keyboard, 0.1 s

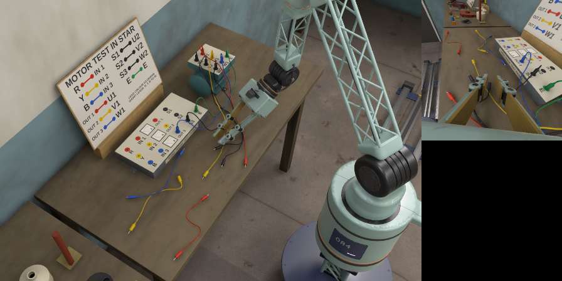R 35 1418 1141, -67 64 -38, -51 -1 86, 24. Base. Camera 2281, 0 78 62, 100 1 0

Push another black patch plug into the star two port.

> f1
